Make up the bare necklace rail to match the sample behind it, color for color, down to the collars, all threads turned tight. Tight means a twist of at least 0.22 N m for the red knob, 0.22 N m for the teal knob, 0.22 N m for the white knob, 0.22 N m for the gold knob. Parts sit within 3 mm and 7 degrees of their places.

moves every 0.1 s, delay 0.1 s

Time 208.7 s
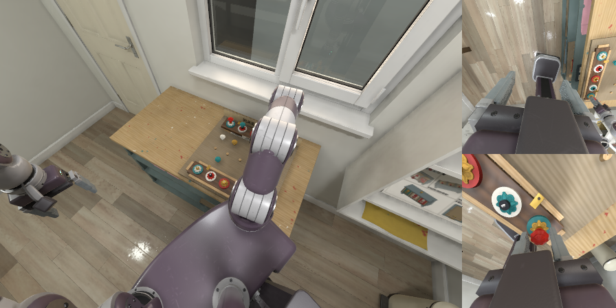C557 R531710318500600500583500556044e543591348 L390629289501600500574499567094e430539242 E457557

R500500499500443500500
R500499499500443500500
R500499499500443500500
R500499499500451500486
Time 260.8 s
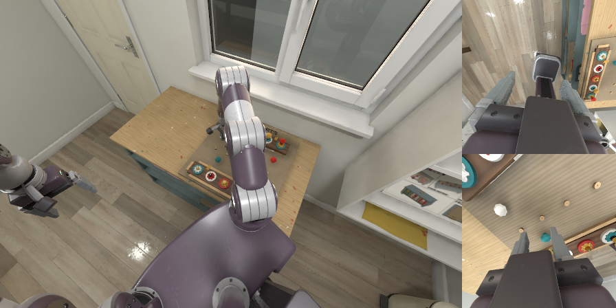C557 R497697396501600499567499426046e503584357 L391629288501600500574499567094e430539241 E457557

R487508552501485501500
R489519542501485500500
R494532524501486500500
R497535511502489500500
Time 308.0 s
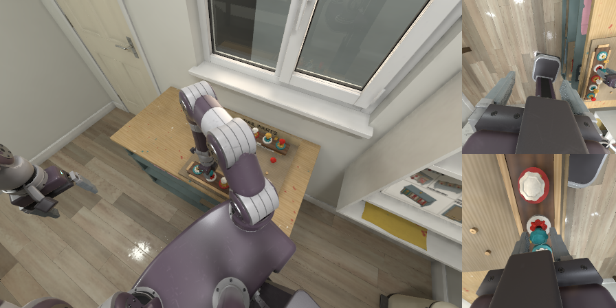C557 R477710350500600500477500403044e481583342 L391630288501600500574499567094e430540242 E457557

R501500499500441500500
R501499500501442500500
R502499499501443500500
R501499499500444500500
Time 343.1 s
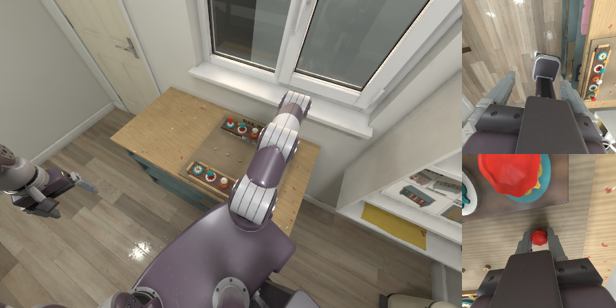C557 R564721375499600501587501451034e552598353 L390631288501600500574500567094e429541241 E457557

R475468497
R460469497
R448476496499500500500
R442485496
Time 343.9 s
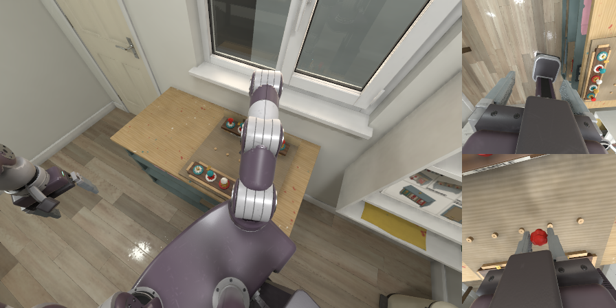C557 R525708374500600501587500451034e523582356 L391631288501600500574500567094e429541242 E457557

R440499495
R440499496
R440499496
R440499496
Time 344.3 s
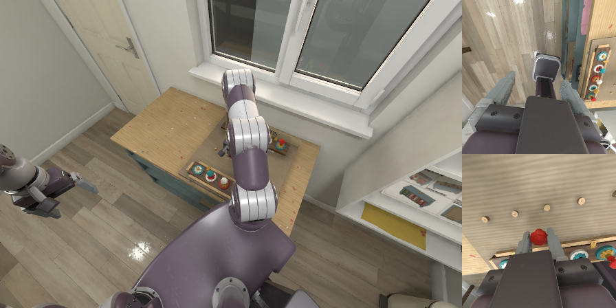C557 R500707373500600501587500451034e503582355 L391631288501600500574500567094e430541242 E457557

R440499496
R441499495
R444499496
R448499496
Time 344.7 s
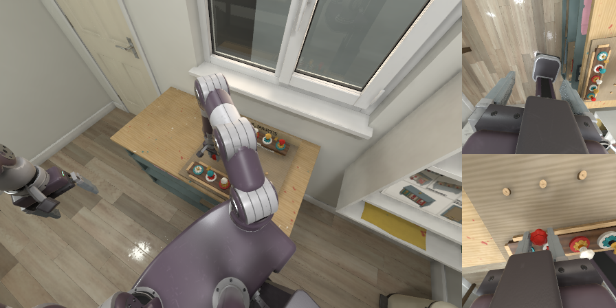C557 R477708372501600501587500451034e486584350 L391631288501600500574500567094e430541241 E457557

R460499497
R474499497
R487499498
hold
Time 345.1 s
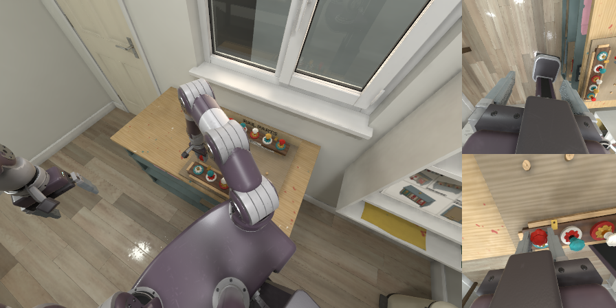C557 R465707371500600501587500451034e479586347 L391631288501600500574499567094e430541241 E457557

hold
hold
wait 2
R501499500
hold
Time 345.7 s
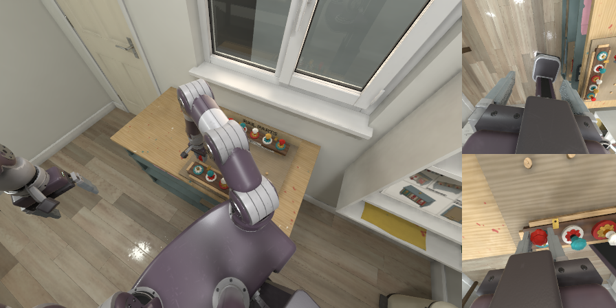C557 R465708371500600501587501451034e479586347 L391631288501600500574499567094e430541241 E457557

hold
hold
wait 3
R496501490
R491502482
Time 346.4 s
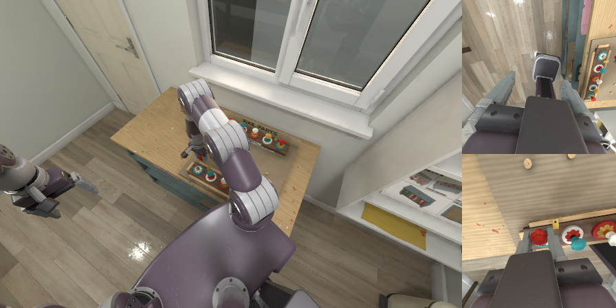C557 R464708371500600501587501451034e478586346 L391631288501600500574499567094e430541241 E457557

R488502477
R488501478
R491501482
R494501489
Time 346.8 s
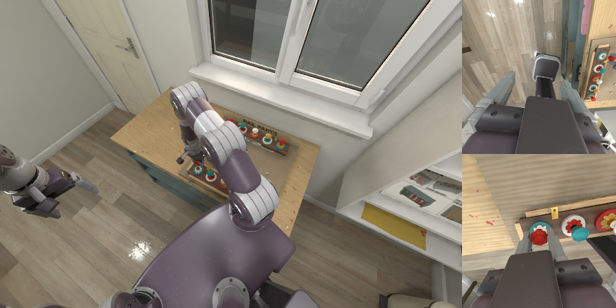C557 R460709363500600501587501451034e473585343 L391631288501600500574499567094e430541242 E457557

R497502494
R500502498
R501503499
R500503499
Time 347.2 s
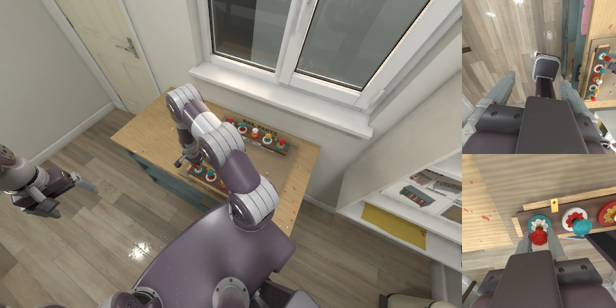C557 R458710361500600501587501451034e472586342 L391631288501600500574499567094e430541242 E457557

R500502499
hold
hold
hold
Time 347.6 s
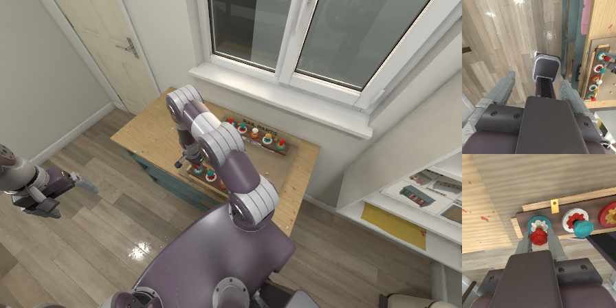C557 R458711361500600501587501451034e472587342 L391631288501600500574499567094e430541241 E457557

R500500499500500500504
R500500499500504500500
R500500499500523500500
R500499500500544500500
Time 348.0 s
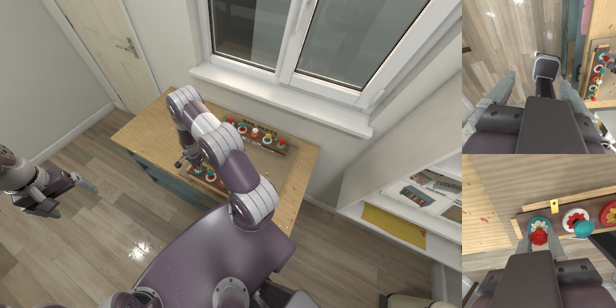C557 R458712360500600501580500440034e472588342 L391631288501600500574499567094e430541241 E457557

R500499500500555501500
R500499500500557501500
R500499500500557500500
R500499500500558500500
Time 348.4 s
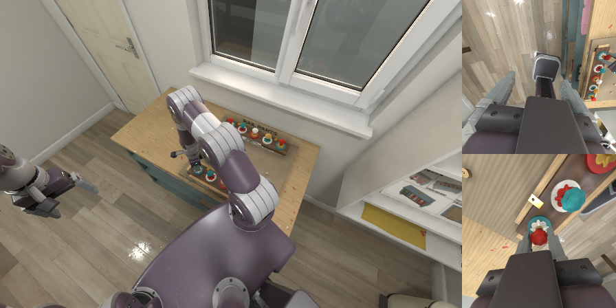C557 R458712361500600500511500401034e472588342 L391631288501600500574499567094e430541242 E457557

R500499501500557501500
R500499501500553501500
R500499501500535500500
hold
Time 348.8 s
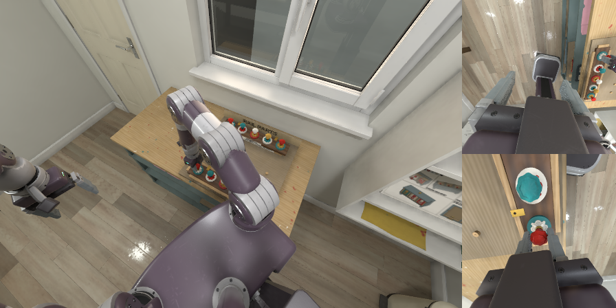C557 R458712361500600500444500417034e472588343 L391631289501600500574499567094e430541242 E457557

hold
hold
R500499501500477501510
R500499501500453501509
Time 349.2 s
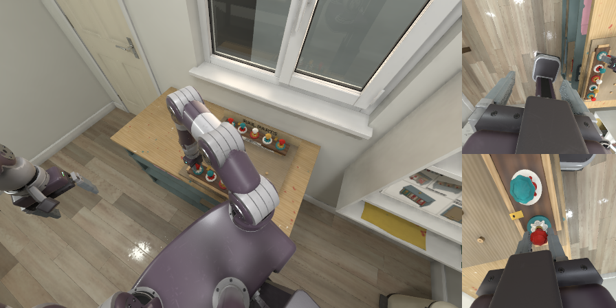C557 R458712361500600500452500412039e472588343 L391631289501600500574499567094e430541242 E457557

R500499500500442500500
R501499499500442500500
R501499499500443500500
R501499499501443500500
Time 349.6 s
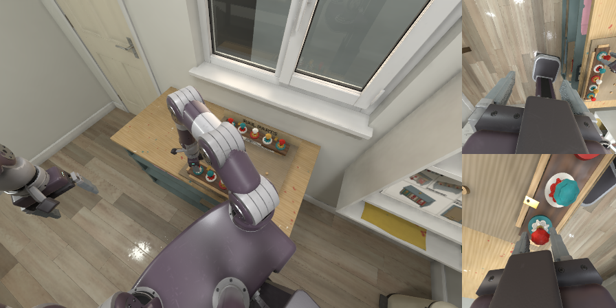C557 R458712361500600500533500405043e472588342 L391631288501600500574499567094e430541241 E457557

R501499499501442500500
R501499498500442500500
R501499499500443500500
R500499499500442500500
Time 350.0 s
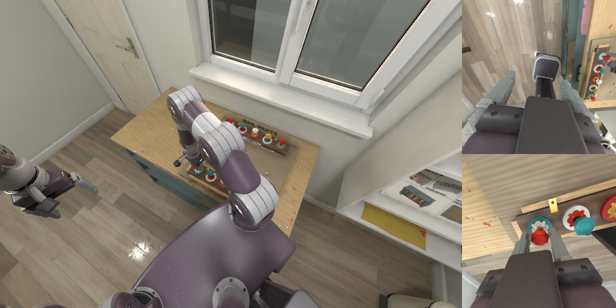C557 R458711361499600501592501461043e472588342 L391631288501600500574499567094e430541242 E457557

R500499499500442499500
R501499499500443499500
R501499499500442500500
R501499500500443500500
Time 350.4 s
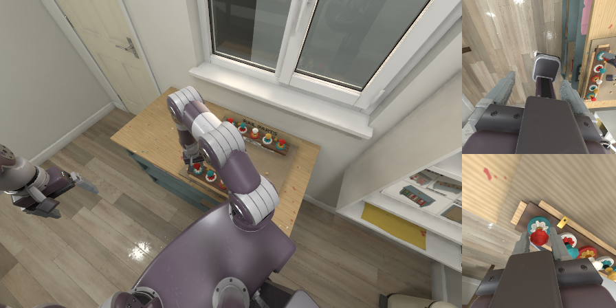C557 R458711361500600500590500543043e472588342 L391631288501600500574499567094e430541242 E457557

R501499500501443500500
R501500499501442500500
R500500498500442500500
R500499499500443500500
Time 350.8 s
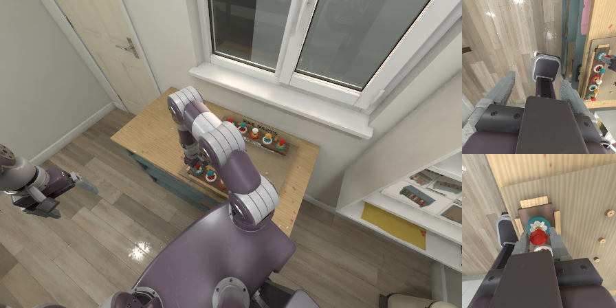C557 R458712361500600500529500596043e472588342 L391631288501600500574499567094e430541242 E457557

R501499500501443500500
R501499500501442500500
R501499499500443499500e497499502 Le499501501
R501499499500443499500
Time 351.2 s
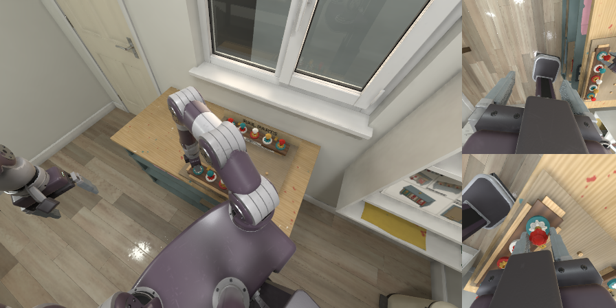C557 R458712361500600500458499591043e473588342 L391631288501600500574499567094e430541242 E457557

R500499499501443500500
R500499499501450501486
R501499499500489500500
R501499500500531500500
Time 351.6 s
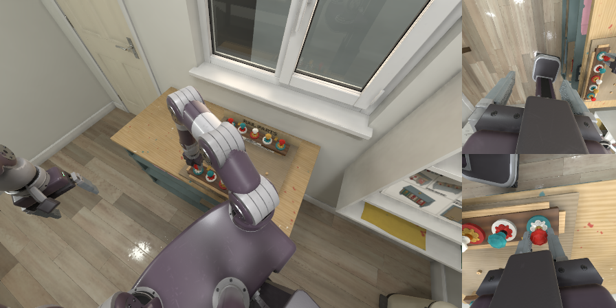C557 R459712361500600500410500544034e472588342 L391631288501600500574499567094e430541242 E457557

R501499500500554500500
R500499500500558500495
R500499500500558500500
R500499500500557501500
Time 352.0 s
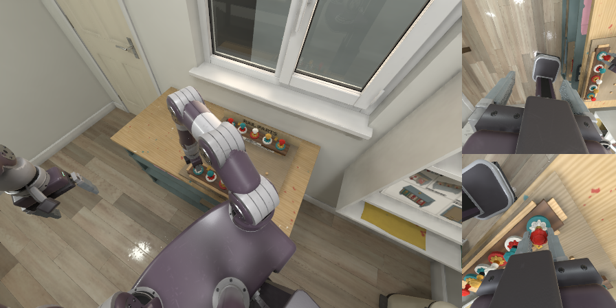C557 R459712361500600500470500595034e472588342 L391631288501600500574499567094e430541242 E457557

R500499500500557501500
R500499500500557500500
R500499500500558500500
R500499500500557501500
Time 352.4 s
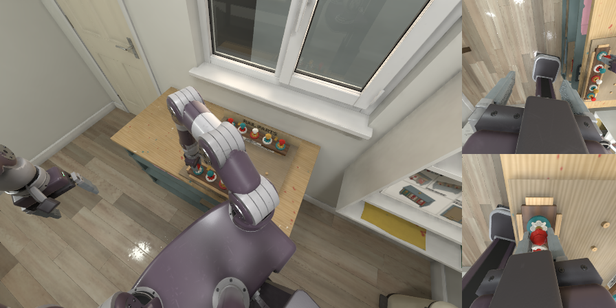C557 R459712361500600500541499591034e472588342 L391631288501600500574499567094e430541242 E457557

R500499500500557501500
R500499500500557501500
R500499500500558501500
R500499500500557501500
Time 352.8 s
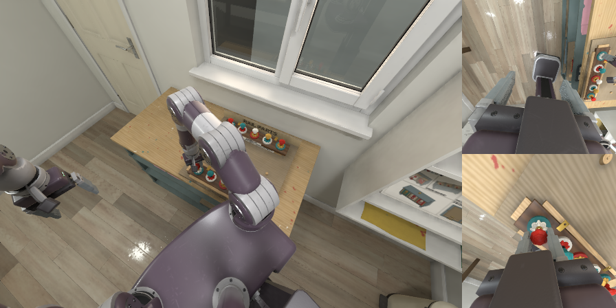C557 R459712361500600501598500522034e472588342 L391631288501600500574499567094e430541242 E457557

R501499500500558501500
R501499500500557501500
R501499500500557501500
R501499500500558501500
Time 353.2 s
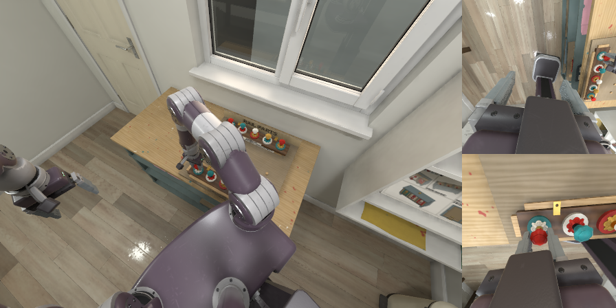C557 R459712361500600501581500441034e472588342 L391631288501600500574499567094e430541242 E457557

R501499500500557501500
R501499500500557500500
R501499500500557500500
R501499500500558500500
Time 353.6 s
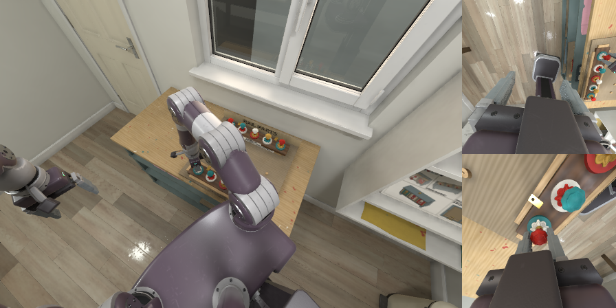C557 R459712361500600500512500401034e472588342 L391631288501600500574499567094e430541242 E457557

R501499500500558500500
R501499500500554500500
R501499500500534500500
hold
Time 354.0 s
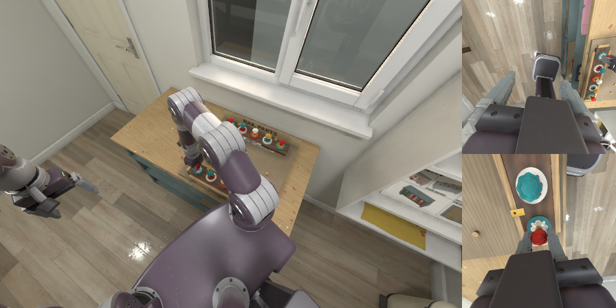C557 R459712361500600500444500417034e472589342 L391631288501600500574499567094e430541242 E457557

hold
hold
R501499500500477500510
R501499500500453500509
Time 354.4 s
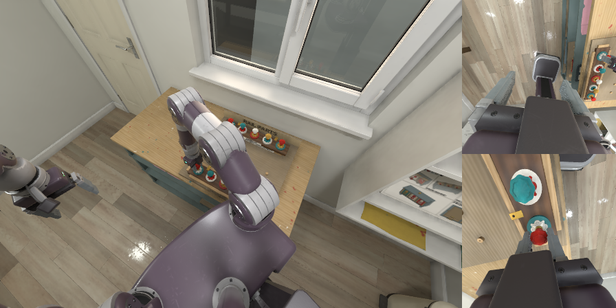C557 R459712361500600500452500413044e472589342 L391631288501600500574499567094e430541242 E457557

R501499499500442500500
R501499499500443500500
R500499499500442500500
R500499499500442500500
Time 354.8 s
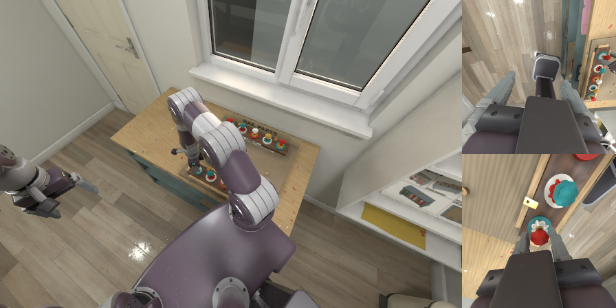C557 R459712361500600500533500406043e472588342 L391631288501600500574499567094e430541242 E457557

R501499499500443500500e498499503 Le499501501
R501500499500443500500
R501500499500443500500
R500499499500443500500
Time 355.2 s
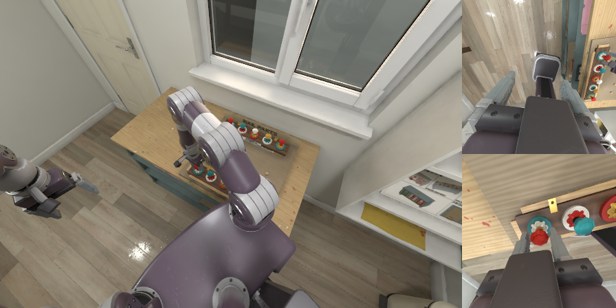C557 R459712361500600500588500452043e472589342 L391631288501600500574499567094e430542242 E457557

R500499499500443500500
R501499499500442500500
R501499499500442500500
R500499500501442500500
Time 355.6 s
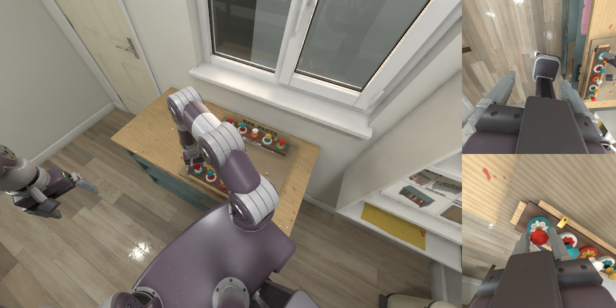C557 R459712361500600500590500543043e472589342 L391631288501600500574499567094e430542242 E457557

R500499500501443500500
R501499499500443500500
R501499499500443500500
R501499499501443500500
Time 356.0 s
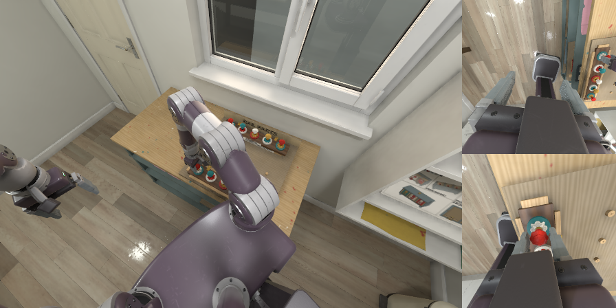C557 R459712361499600500529500596043e472589342 L391631288501600500574499567094e430542242 E457557

R501499499501442500500
R501499499500443499500
R500499500500443499500
R500499499501443500500
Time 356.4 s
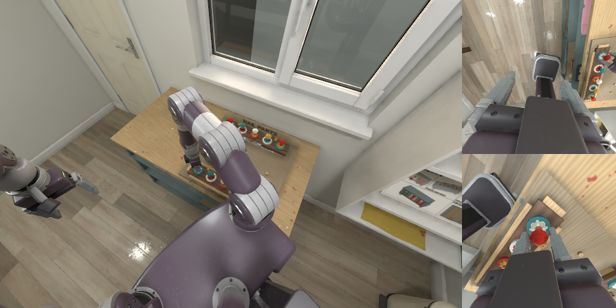C557 R459712361500600500448500586043e472589342 L391631288501600500574499567094e430542242 E457557

R500499499501443500500
R501499499500451500487
R501499500500489500500
R501499500500531500500
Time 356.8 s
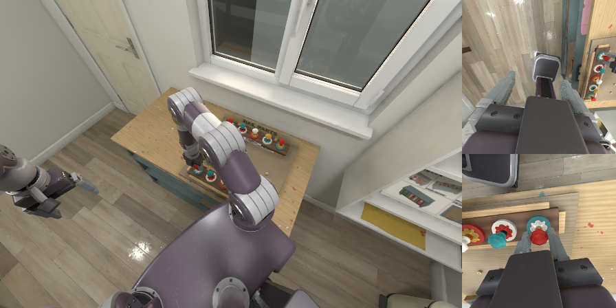C557 R459712361500600500410500544034e472589342 L391631288501600500574499567094e430542242 E457557

R500499500500553500500
R500499500500557501500
R500499500500558501495
R500499500500558500500
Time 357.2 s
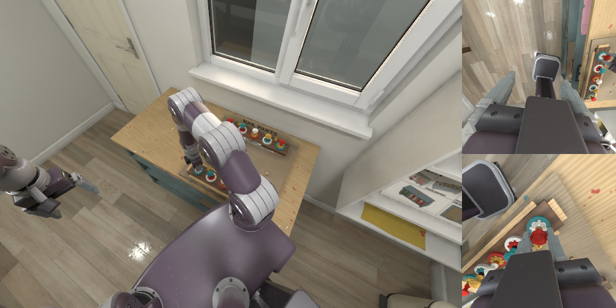C557 R458712361500600500470500595034e472589342 L391631288501600500574499567094e430542242 E457557

R500499500500557500500
R500499500500558500500
R500499500500557501500
R500499500500557501500
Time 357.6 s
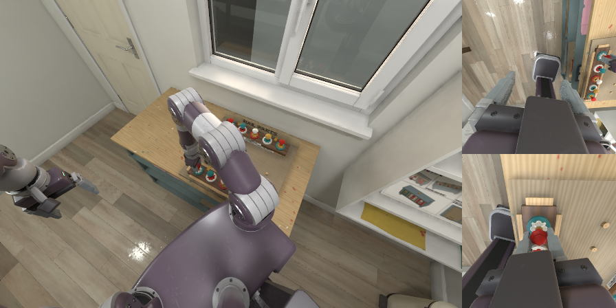C557 R459712361500600501550499587034e472589342 L391631288501600500574499567094e430542242 E457557

R500499500500557501500e498499503 Le500501501
R500499500499558501500
R500499500499558501500
R500499500500557501500
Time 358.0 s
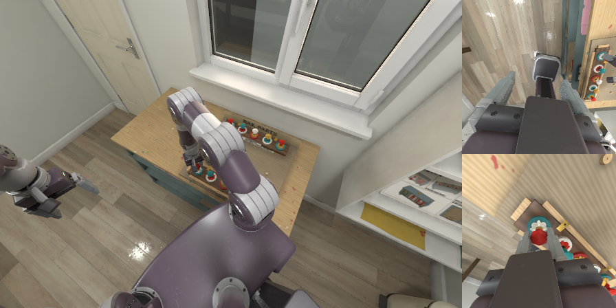C557 R459713361500600500598500521034e472589343 L391632288501600500574499567094e430542242 E457557

R501499500500557500500
R501499500500558501500
R501499500500558501500
R501499500500558500500
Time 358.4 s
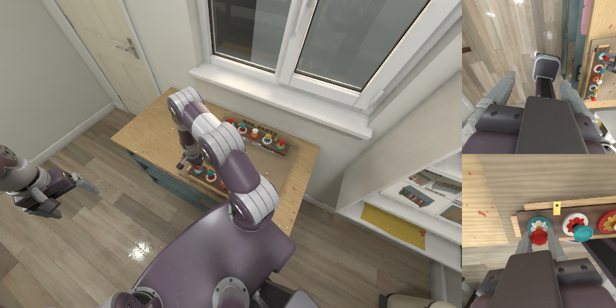C557 R459713361500600500581500442034e472589343 L391632288501600500574499567094e430542242 E457557

R501499500500557500500
R501499500500557500500
R501499500500557500500
R501499500500558500500
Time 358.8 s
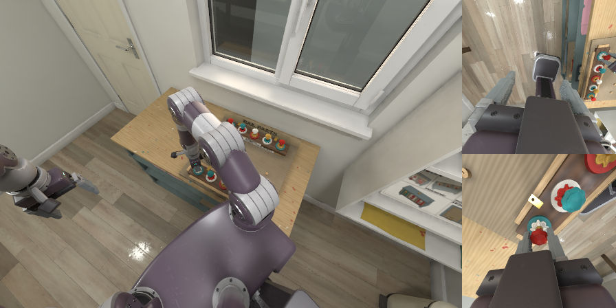C557 R459713361500600500512500401034e472589343 L391632288501600500574499567094e430542242 E457557

R501499500500558500500
R501499500500554500500
R501499500500534500500
R501499500500513500500
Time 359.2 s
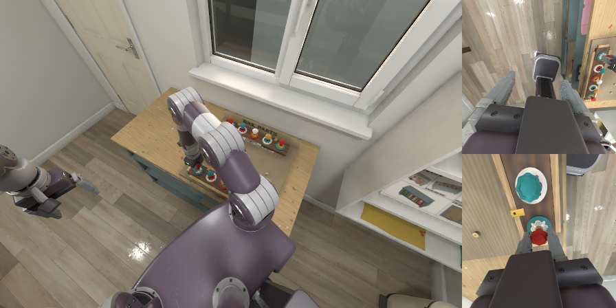C557 R459713361500600500446500416034e472589342 L391632288501600500574499567094e430542242 E457557

hold
hold
R501499500500476500510
R501499500500453500500
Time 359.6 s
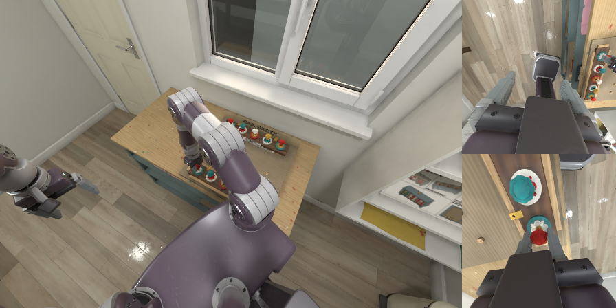C557 R459713361500600500452500412044e472589342 L391632288501600500574499567094e430542242 E457557

R501500499500443500500
R501500498500443500500
R500499498500442500500
R500499499500443500500
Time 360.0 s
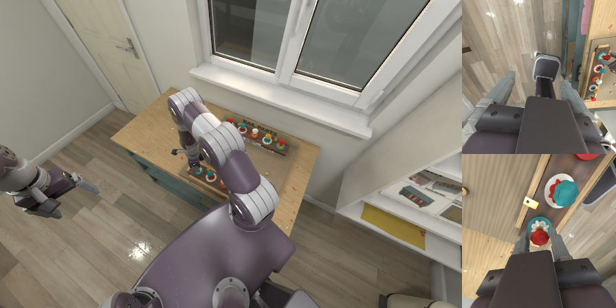C557 R458713361500600500533500406044e472589342 L391632288501600500574499567094e430542242 E457557

R501499499500442500500
R501499499500442500500
R501499499501443500500
R500499499501442500500
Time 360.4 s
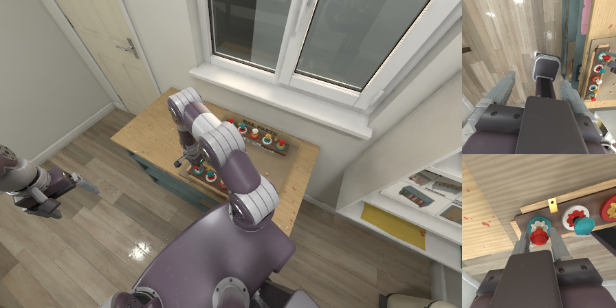C557 R459713361500600501592500461044e472589342 L391632288501600500574499567094e430542242 E457557

R500499499500443500500
R500499500500443500500
R501499500500443500500
R501499500500442499500
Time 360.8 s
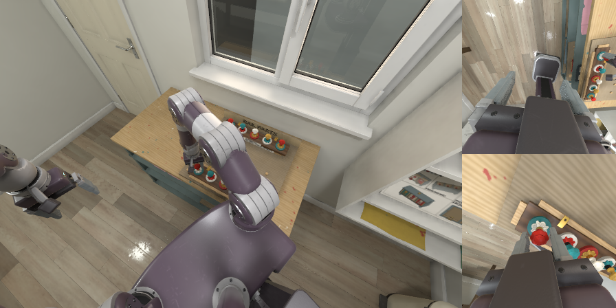C557 R458713361499600500591500542044e473589342 L391632288501600500574499567094e430542242 E457557

R501499499501442499500
R501499499501443500500
R500499499500443500500
R500499499500443500500
